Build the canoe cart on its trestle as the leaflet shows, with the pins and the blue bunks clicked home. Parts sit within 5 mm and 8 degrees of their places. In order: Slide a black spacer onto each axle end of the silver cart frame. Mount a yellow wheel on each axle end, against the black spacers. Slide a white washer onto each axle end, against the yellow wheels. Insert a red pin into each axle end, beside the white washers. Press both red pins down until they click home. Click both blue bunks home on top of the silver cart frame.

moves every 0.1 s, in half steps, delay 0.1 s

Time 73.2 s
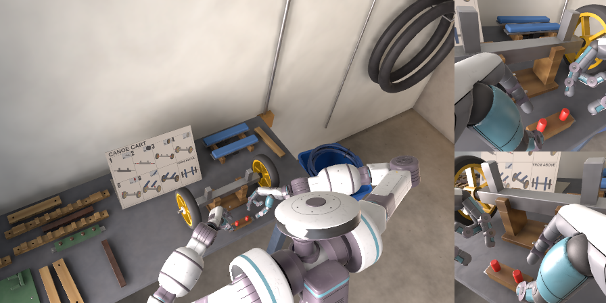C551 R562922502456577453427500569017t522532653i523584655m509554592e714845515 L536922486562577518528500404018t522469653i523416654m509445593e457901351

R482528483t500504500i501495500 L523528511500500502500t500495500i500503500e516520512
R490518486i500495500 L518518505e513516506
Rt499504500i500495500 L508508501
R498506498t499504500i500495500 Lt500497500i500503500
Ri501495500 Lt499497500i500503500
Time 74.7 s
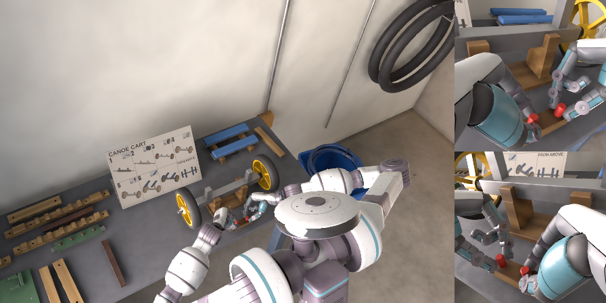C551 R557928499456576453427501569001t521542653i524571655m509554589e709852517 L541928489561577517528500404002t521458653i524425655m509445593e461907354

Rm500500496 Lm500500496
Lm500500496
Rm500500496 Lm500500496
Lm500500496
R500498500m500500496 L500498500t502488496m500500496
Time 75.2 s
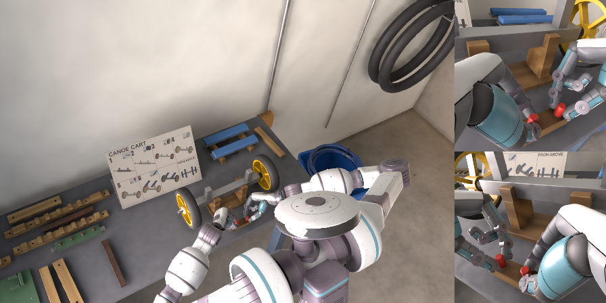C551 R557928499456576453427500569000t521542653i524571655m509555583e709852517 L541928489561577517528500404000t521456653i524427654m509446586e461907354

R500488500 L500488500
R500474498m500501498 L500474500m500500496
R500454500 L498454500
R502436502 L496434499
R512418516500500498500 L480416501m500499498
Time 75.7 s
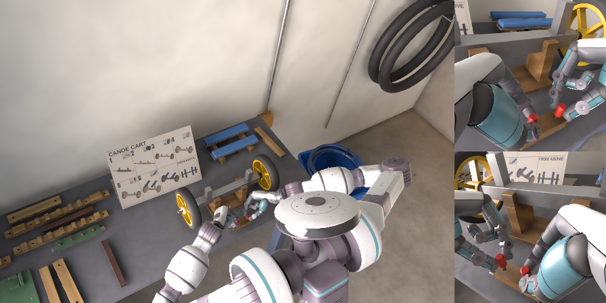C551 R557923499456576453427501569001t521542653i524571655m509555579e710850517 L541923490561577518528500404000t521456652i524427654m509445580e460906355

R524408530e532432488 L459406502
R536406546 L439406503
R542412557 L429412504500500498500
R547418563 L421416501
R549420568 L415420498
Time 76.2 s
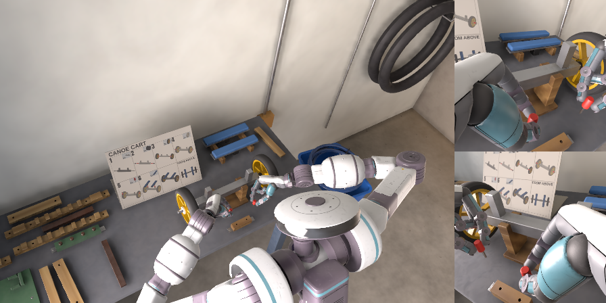C551 R564901508456577453428501569001t521542653i524571655m509556579e719834512 L530901490561577518528500404000t521456652i524427654m509445579e450894358

R549424570 L412422495e454418471
R548428574 L410428491
R549434578500500502500 L407432487
R549440582 L406438482
R548448588 L400444480
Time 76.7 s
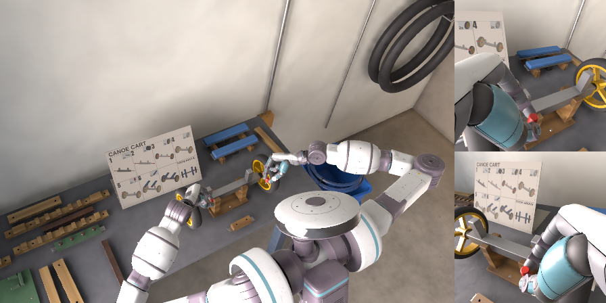C551 R576882526456577453428500569001t521542653i524571655m509556579e729827502 L507881488561577518528500404000t521456652i524427654m509445579e439874351

R545456595 L397456483
R540476601 L392478495
R533496606 L392502509
R520530602 L405534529
R507556592 L421560545
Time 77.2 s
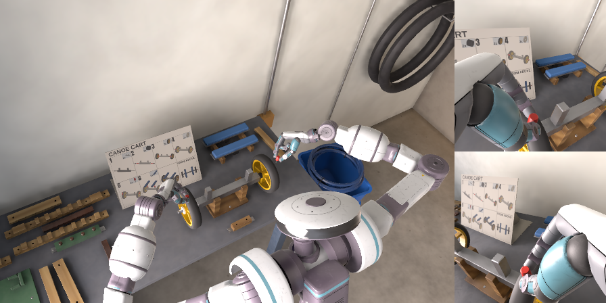C551 R588873551456576453428500569001t521542653i524571655m509556579e730825501 L480872486562577518528500404000t521456652i524427654m509445579e436861341

R495578574e464516539 L444578553500500500500
R489582551e467512536 L465582546
R490570517 L497570522
R495550489 L516550498
R499524482 L520522491
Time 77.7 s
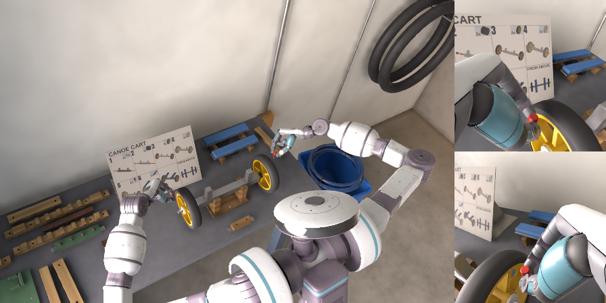C551 R587890568456576452427501569001t521542653i524571655m509556579e722829510 L467891496562576517528499404000t521456652i524427654m509445579e439872348

hold
hold
L498502502
Rt503514496
hold
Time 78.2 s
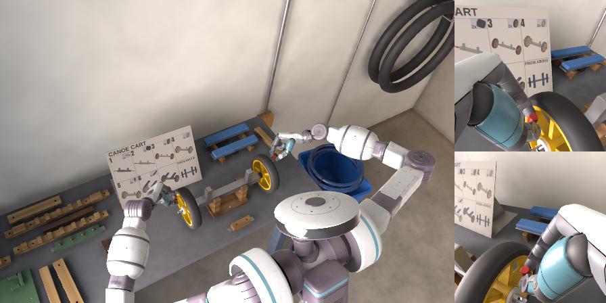C551 R587894565456577453428500569001t521542653i524571655m509556579e722830510 L470893495562577518528500404000t521456652i524427654m509445579e439873347

R501498494
R499500490
R498502486 L507500495502500500500e499490492
R496502483498500498500 L518502486
R499502482 L523504483
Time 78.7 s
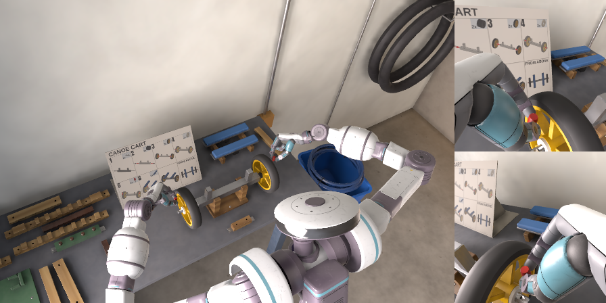C551 R587894564456577453428500569001t522542653i524571655m509556579e723830509 L470893494562577518528500404000t521456652i524427654m509445579e439872346

R499504482498500498500 L523506483502500500500
R500506486498500500500 L514506490
R498508488498500500500 L511510492
R499514490 L507516495
R499514494 L502516498
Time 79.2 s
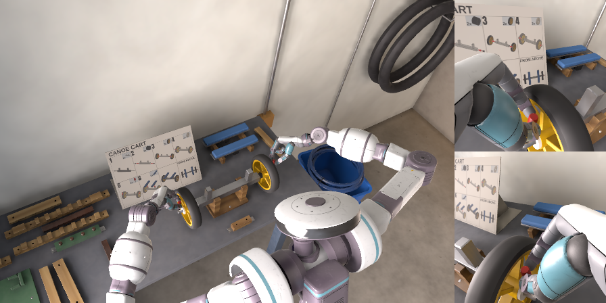C551 R586895559457576452428502569001t522542653i524571655m509556579e723829508 L475895491561577519528502404000t521456652i524427654m509445579e440871342

R500516498 L500516500
R500516500 L500516500
R500516500 L500518500
R500516500 L500518500
R500514500 L500514500
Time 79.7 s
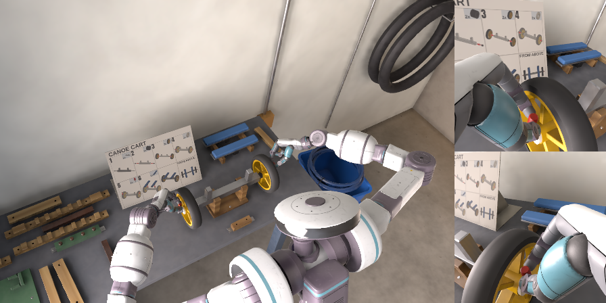C551 R586899559457576452428502569001t522542653i524571655m509556579e723830509 L475899491561577519528502404000t521456652i524427654m509445579e440872341

hold
hold
hold
R500504500t503516495i503485495 L500504500t502486496i502515495
R500508500t503520493i503482493 L500508500t502483494i503518493
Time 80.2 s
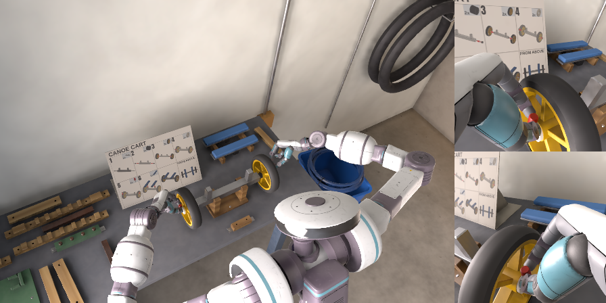C551 R586901559457576452428502569001t522542653i524571655m509556579e723831509 L475901491561577519528501404000t522456652i524427654m509445579e441873341

R500512500i503481493 L500512500t502482494i503519493
R500512502t503521493i503480492 L500512500t502481494
L500512500
Rt502516495i503485495 Lt501486495i502514495
R498508500t500505499i501495499 Lt501495499i501505499
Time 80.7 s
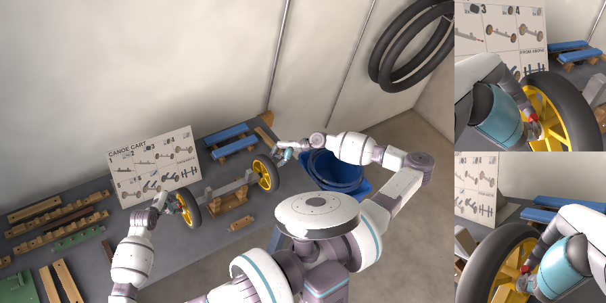C551 R586902559457576452428502569000t523542653i524571655m509556579e722831509 L475902490561577519528502404000t522456653i524427654m509445579e441873341

Rt499500500i500501500 Lt500501500i500499500
Rt500499500
Lt500501500
Rt500499500i500500499 Li500499500
Rt500497500i500503500 Lt500503500i500497500
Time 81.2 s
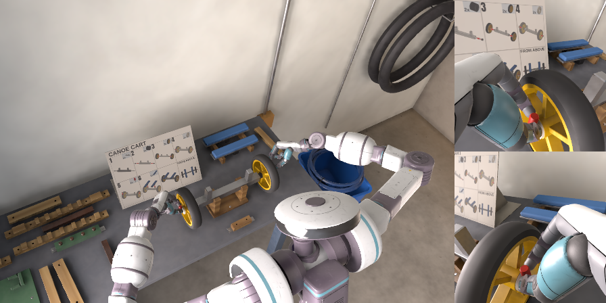C551 R586903559457576452428502569003t522541653i524573655m509556579e722831509 L475903490561577519528502404003t523458653i524425654m509445579e441873341

Rt500494500i499508500m500499503
Rt499494500m500500505
Rt499497500i499504500m500499510 Lt499502500i499499500m500501506
R500498500t499501500 L500498500t499502500i499498500m500500507
R500486498t500502500m500501505 L502488500t499502500m500501506
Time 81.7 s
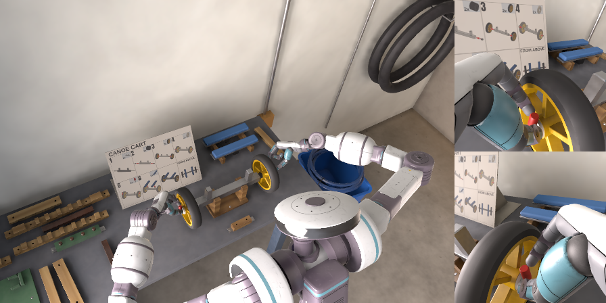C551 R586903559457576452428502569012t522534653i523580655m509555584e722831509 L475903490561577519528502404007t522461653i524422654m509445580e441873341

R501474496m500500503 L504476503m500500503
R501468496m500500503 L504468503t500501500m500500503
R501472496 L502472500
R500484498m499500502 L500482500m500500503
L500494500m500500503
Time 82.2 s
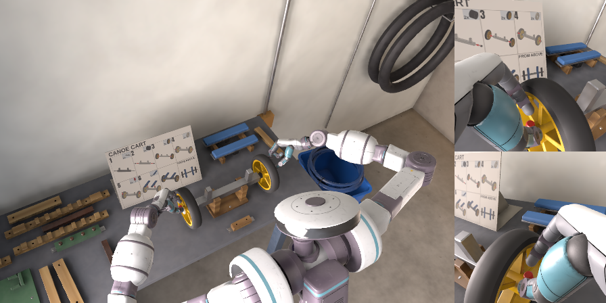C551 R586897558457576452428502569010t521536653i523580655m509554591e723830508 L476898491561577519528502404010t522463653i523420654m509445587e440872342

Rm500500501
Rt500502500i500498500 Lt500499500m500500504
Rt500505500i501495500 Lt500496500i501503500
hold
Rt500505500i501495500 Lt500497500i500503500
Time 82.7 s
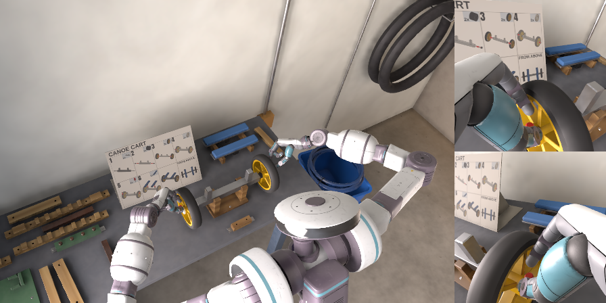C551 R586897558457576452428502569007t522538653i523578655m509554593e724830508 L476897491561577519528502404008t522462653i523421655m509446592e440872342

Rt500504500i500495500 Lt500497500i500503500
Rt500504500i500495500 Lt500497500i500503500
Rt499504500i500495500 Li500504500
Rt500504500i501495500 Lt499497500i500504500
Rt500504500i501495500 Lt499497500i500504500
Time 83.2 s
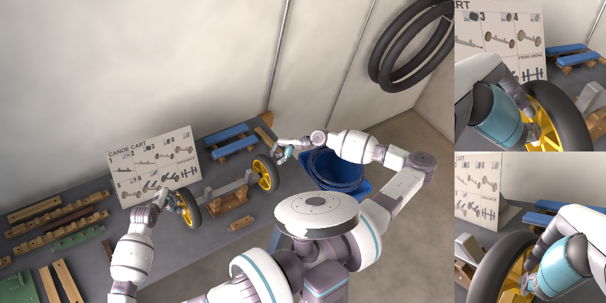C551 R586897558457576452428502569000t522545653i524570655m509554593e724830508 L476897491561577519528502404001t522457653i524426655m509446593e440872342

Rt500505500i501496500 Lt500497500i501504500
Rt500501500 Lt500497500i500504500
Rt500506498i501492498m500500499 Lt500497500i500504500
Rt501514495i502484494m500500496 Lt500497500i500504500
Rt501515495 Lt500497500
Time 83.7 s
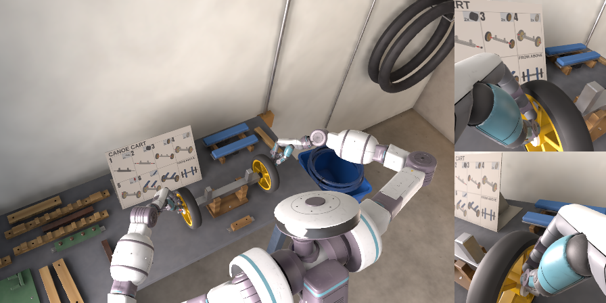C551 R586897558457576452428502569000t521549653i525565655m509554593e724830508 L476897491561577519528502404000t521453653i525432655m509446593e440872342

Rt501508498i501493498m500500496 Lt500500501i500501500
Rt501503499i501498499m500500496 Lt500495498i501506498m500500499
Rm500500496 Lt501487495i502514495m500501496
Rt500501499i501500500 Lt502480492i504521492
Ri500503501m500500502 Lt502486496i503514495m500500496
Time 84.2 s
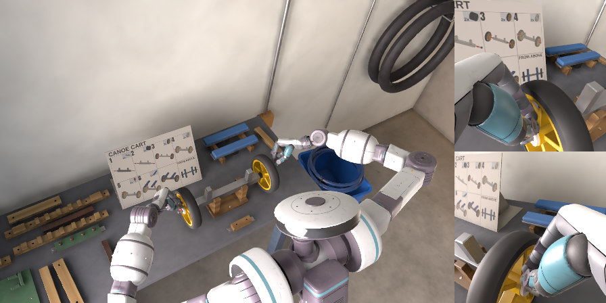C551 R586897558457576452428502569000t521548654i526563655m509555586e724830508 L476897491561577519528502404000t521450653i525435655m509446592e440872342

Ri500502501m500500504 Lt501495498i500505498m500500496
Rt500505499i500500499m500500504 Lt499499499i496500499m500500496
Rt500505499i500497499m500500501 Lt499499499m500500496
Rt500505499i500496499m500500497 L500502500i500501500
R500506500i500497499 L500508500m500499499
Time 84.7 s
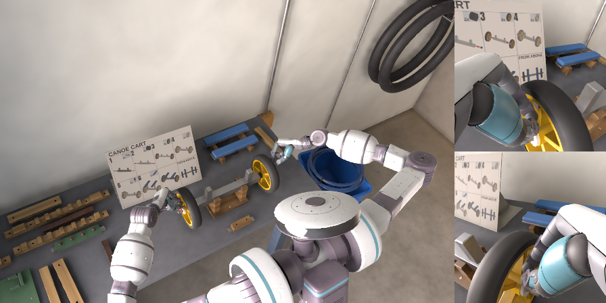C551 R586897558457576452428502569000t521549653i526566655m509554589e724830508 L476897491561577519528502404000t521451653i525434655m509446585e440872342

R500514500t501503499 L500516500
R500520500t501502499i501498499 L500520500i500503499m500500501
R500520500t501504498i501497499 L500520500t500495498i501506498m500500502
R498520500t501508497i501495498m500500501 L500522500t500487496i502514495m500500501
R498524500t500509498 L500526502t501480492i503521491m500499498
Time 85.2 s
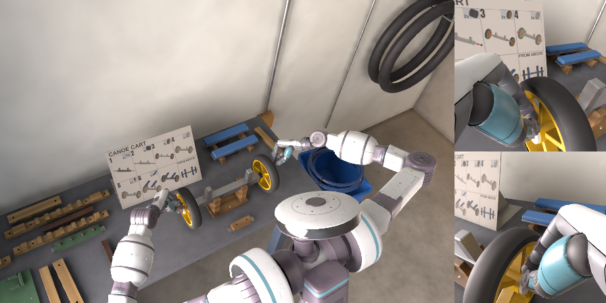C551 R586899558456576452428502569000t521547653i526562654m509554586e723830508 L476899491561576520528502404000t523451652i526435655m509446585e441872342

R498526500 L500528502m500500496
R498528500m500500501 L499526504t501481493
Ri500496499 Lm500500497
Rt501510498 L501516504m500499497
Rt501510498i500495498 Lt500481493
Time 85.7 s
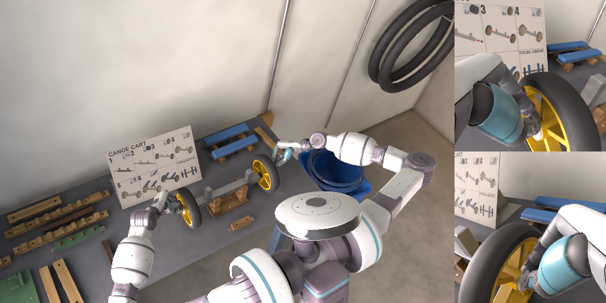C551 R586901558456576452428502569000t521547654i527562654m509554587e723831509 L475902490562576520528502404000t524450652i528436655m509445581e441873341

hold
Rt501508498
R496506499t500503499i500499500 L503508505t499490496i499512495m500501503
R498498502t500500499i500501501 L502498502t498506500i497496499m500500507
R503484505t500499500 L494484499t498516501i496482501m500501512
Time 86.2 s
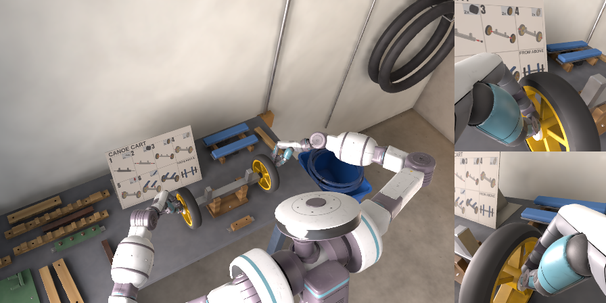C551 R587901558456576452428502569000t521547654i526563655m509554587e723831509 L476901490562576519528502404000t523450652i527436655m509445581e441873341

R509470509i500501500 L485470494t499517501i497481500m500501510
R507458523502500498500t501498500i499506501m500500502 L481448493m500500507
R499460534t501496499i498509500m500500504 L483438493
R488470539500500498500t501493499i498513500m500500504 L486442502
R485482536500502498500t500490499i497515500m500500503 L489456507
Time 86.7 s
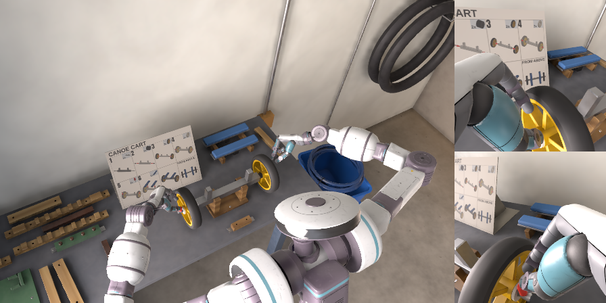C551 R587893563457577453428502569000t521543653i525567655m509554590e723830509 L472890489561577520528502404016t521467653i523417655m509445593e439869341

R487494522t500489500i498513500m500500502 L493478505
Rt500491500i499509500
Rt500496500 L500500498
Rt500499500
Rt500502500
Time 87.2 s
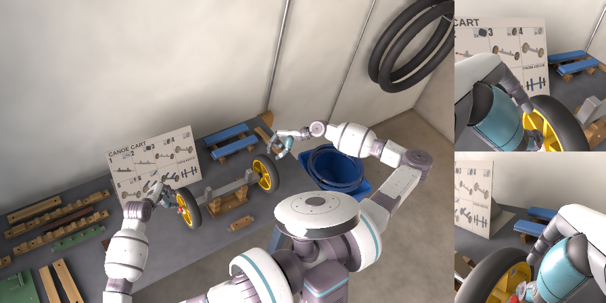C551 R585891567457577453428503570017t521531653i523583655m509554593e720830511 L471886490561577519528502404016t522468653i523416655m509445593e438867342

hold
R500502502
R500502502 L500502502
hold
R500502500
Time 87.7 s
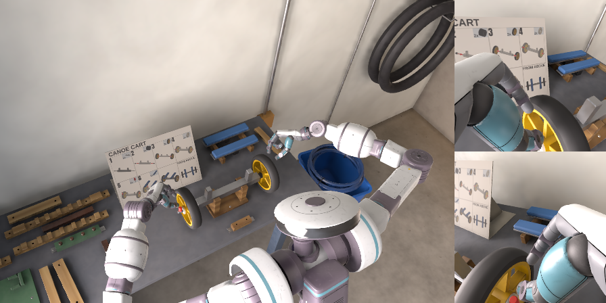C551 R585892567457577453428503570015t522533653i523583655m509554593e720830511 L471886490561577519528502404016t522468653i523416655m509445593e438867342

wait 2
Rt500498500i500502500m500500501
Rt499489502i500514502m499501511
Rt499473503i502525503m498518542
Rt501465501i506534500m497552557
Rt501466496i507532496m501569545
Rt501479496i508521496m502550518
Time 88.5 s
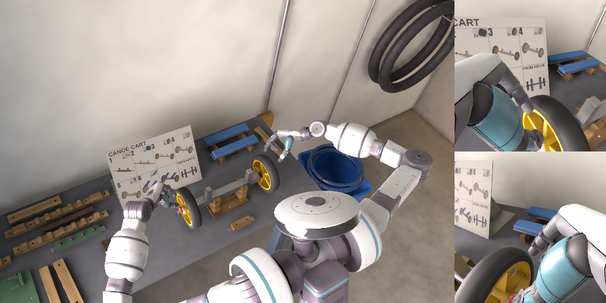C551 R585892567457577453428503570063t521507656i525609657m507572636e720830511 L471886490561577519528502404016t522468653i523416655m509445593e438868342

Rm503528502
Rm501512499
hold
Rm500503500
Lt500504501i500494501m499500503
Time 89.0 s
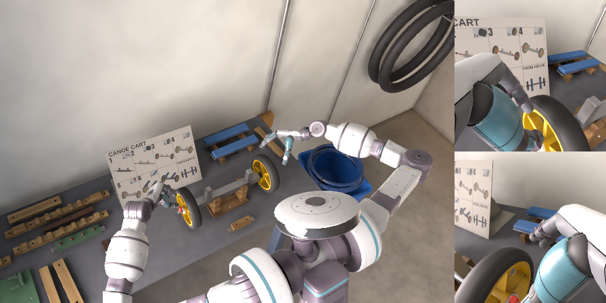C551 R585892567457577453428503570119t522487652i533630653m509629654e720830511 L471886490561577519528502404016t522468653i523416655m509445593e438868342

Lt499517503i501481503m499498521
Lt500532502i504467502m498475548
Lt501536499i508464498m499438554
Lt501529496i507475496m501436536
Li507487497m503451512
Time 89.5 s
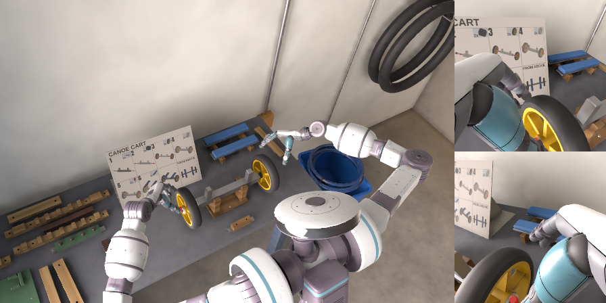C551 R585892567457577453428503570119t522486652i533630653m509630654e720830511 L471886490561577519528502404075t521497656i527383657m506420643e438868342

Lm502477501
hold
hold
R491492519502500498500t500506501i500498501m500498500e486490514 L511486522497498506500t500495501i500501500m500501499
R478486541505502495500t500509501i500495501m500495500e472494526 L522468546494494513500t500491501i500505501m500505499
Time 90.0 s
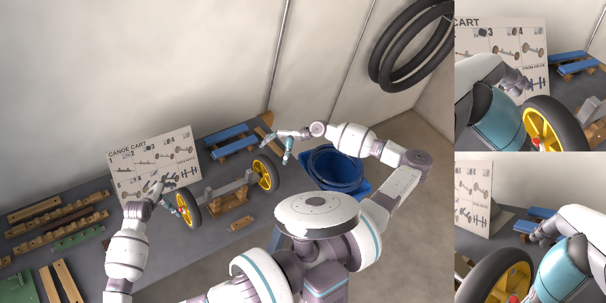C551 R585892567457577453428503570119t522486652i533630653m509630654e720830511 L471886490561577519528502404119t522513652i534370654m509370655e438868342

R452494564510504489500t500511501i500492501m500492500e449496545 L534454574491492521500t500489501i500507501m500508500
R433516573512508484500t499511500i500492500m500490500 L540454591488490527500t499489500i500509500m500509500
R418526577517510478500t499511500i501495498m500489500 L548470600486488530500t499490500i500510500m500510500
R412528578522510477500t500511500m500489500 L552486600485486534500t500489500i500510500m500511500
R411528574524510475500t500507500i500496499m500489500e398488564 L553512594485486534500t500493500i500510500m500511500
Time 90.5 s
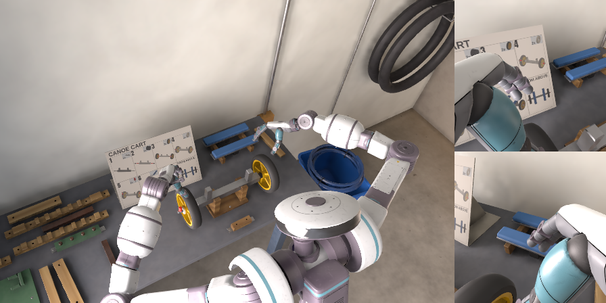C551 R573893583464585461432505573094t521503653i533617656m509618654e706830523 L479878508545588516535499406096t521498653i534382655m509381654e436871370

R411528572526512475500t500507500i500493500m500490500e390482561 L553530593485486534500t500493500i500510500m500511500e525504651
R411528574526512473500t500505500i500490500m500495500e385484554 L551542592485486534500t500495500i500504500m500505500e536500647
R410530576526512473500i500489500m500495500e378488549 L551540594487486535500i500504500m500505500e546496644
R410532576526512475500i500495500m500496500e372492544 L549540594487488533500t500499500i500501500m500501500e551496637
R411532574524512475500t500499500i500499500m500499500e367496538 L546534589488490529500t500493500i500505500m500505500e553492625
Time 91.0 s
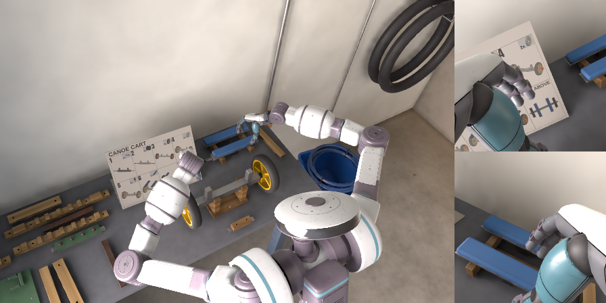C551 R551901603482597481440504580072t521513653i534606654m509606654e677827539 L491885532517598507547498412073t522487653i534394655m509394654e444872410

R415530571521510479500t500506500i500498500m500498500e369502528 L538522574491492521500t500499500i500502500m500502500e547490598
R420526567521508481500t500501500i500498500e374506518 L527512554496494514500t500497500i500502500m500502500
R435524555516506486500t500504500i500497500m500497500e395508511 L514508526499498508500t500502500
R452518538511504492500t500498500i500499500m501500500 L505506507t500502500
R477510521
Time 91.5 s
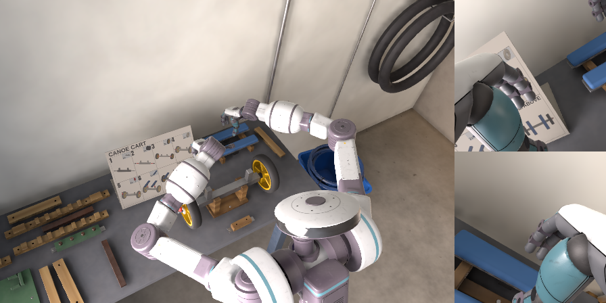C551 R531909621498600497446501584065t522516653i534602655m509602655e645828545 L499890549500600500553500415066t522484653i534397655m509398654e454870432

R493502509i500501500m500501500
hold
hold
hold
hold
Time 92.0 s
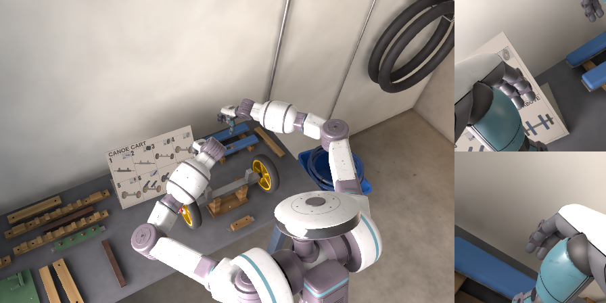C551 R528910624500600500447500585067t521514653i534602655m509602655e640829546 L499890549500600500552500415068t521486653i534397655m509398654e454870432

R498500500 L498500500
R498498500
hold
hold
hold
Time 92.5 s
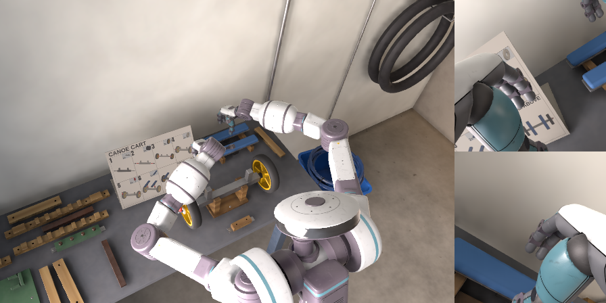C551 R528910624500600500447500585067t521514653i534602655m509602655e640829546 L498890549500600500552500415068t521486653i534397655m509398654e454870432

R504526501
R506552499498502498500
R506564499 L500500500
R502550502t500502500i500498500m500498500e490520499
R502536502t500505500i500495500m500495500e492512499
